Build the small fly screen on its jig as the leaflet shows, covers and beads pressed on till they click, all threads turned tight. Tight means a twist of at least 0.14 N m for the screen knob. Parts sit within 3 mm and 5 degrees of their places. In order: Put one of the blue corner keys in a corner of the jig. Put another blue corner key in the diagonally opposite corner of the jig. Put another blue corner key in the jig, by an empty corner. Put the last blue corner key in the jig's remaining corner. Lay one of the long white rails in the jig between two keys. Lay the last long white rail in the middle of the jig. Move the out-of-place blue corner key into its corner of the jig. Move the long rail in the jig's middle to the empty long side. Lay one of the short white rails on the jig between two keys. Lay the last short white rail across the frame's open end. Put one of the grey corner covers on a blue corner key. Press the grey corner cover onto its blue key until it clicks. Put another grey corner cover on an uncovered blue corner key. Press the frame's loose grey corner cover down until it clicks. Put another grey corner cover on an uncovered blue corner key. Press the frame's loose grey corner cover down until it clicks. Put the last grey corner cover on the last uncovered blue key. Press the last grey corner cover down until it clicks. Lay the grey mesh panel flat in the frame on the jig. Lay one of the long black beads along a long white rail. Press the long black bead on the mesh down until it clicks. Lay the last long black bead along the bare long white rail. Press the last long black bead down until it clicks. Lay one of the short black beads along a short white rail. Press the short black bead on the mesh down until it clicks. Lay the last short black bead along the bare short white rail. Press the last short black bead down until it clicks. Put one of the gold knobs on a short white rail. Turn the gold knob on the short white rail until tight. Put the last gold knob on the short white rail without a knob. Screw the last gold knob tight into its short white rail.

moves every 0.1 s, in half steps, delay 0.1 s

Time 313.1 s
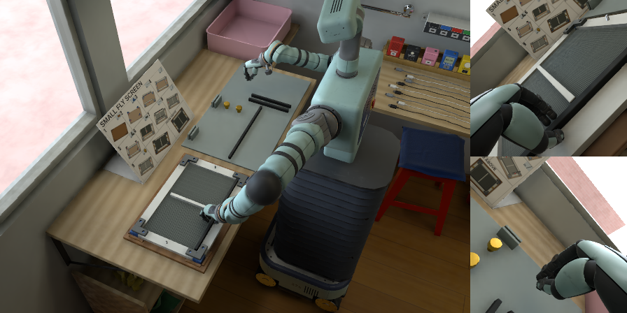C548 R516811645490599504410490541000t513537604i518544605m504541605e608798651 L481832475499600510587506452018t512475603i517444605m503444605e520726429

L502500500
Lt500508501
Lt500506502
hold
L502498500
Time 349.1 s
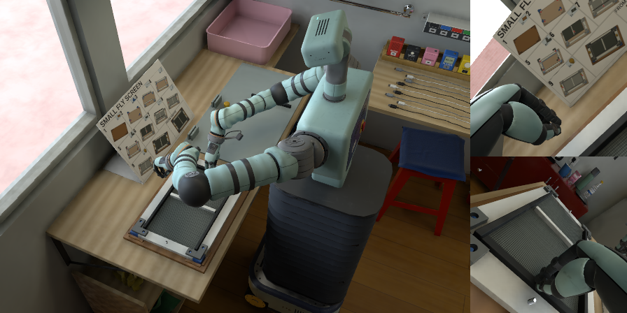C548 R479830532499600499452499412000t513535604i521541605m504539603e546793598 L437811509492600504590509458000t512465604i518458605m504459605e475734434

hold
R504486506
R510466514
R520458534500498500500t501513495i495490496m500499500
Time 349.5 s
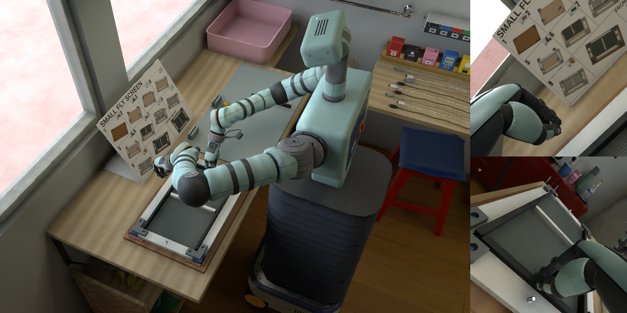C548 R479829533500600500452500412000t513538604i521539605m504539603e545793599 L436812509492600504590509458000t512465604i518458605m504459605e475734434

R536466564500496500500t501500499i498502500m500507501
R546480584t501487501i499513501m500514501
R550490592500496498500t501483501i499518501m500513501
R550496592500496498500i500516501m500513501e560494562
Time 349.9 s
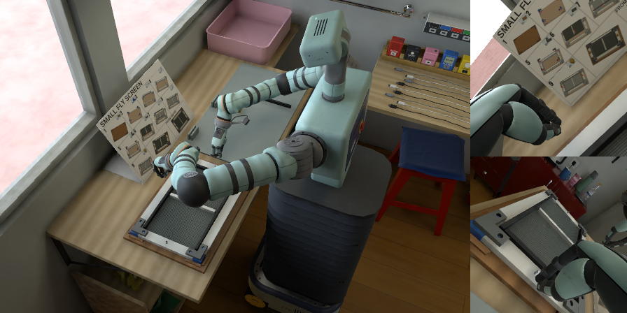C548 R487823547499600500454499411001t512533604i519544606m503548604e551790611 L437811510492600504590509458000t512465604i518458605m504459605e475734434

R548496592i499510500e564494558
R546498592500496498500e564488556
R548498594e566482552
R548496594500496500500e568478548
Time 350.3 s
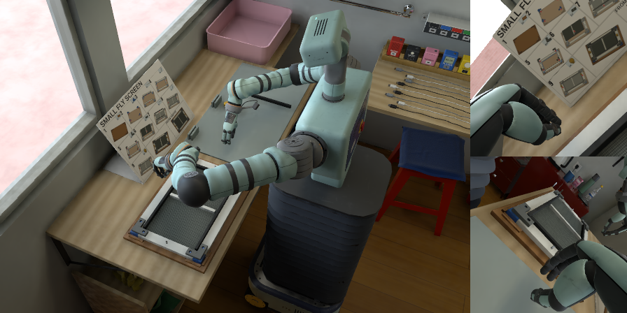C548 R497823567500600500456500410023t512522604i518557606m503558605e566789624 L436812509492600504590509458000t512465604i518458605m504459605e475734434

R548498594e566476542
R548498594502498498500e564474538
R548498592502496498500e562472532
R548498590e560472528
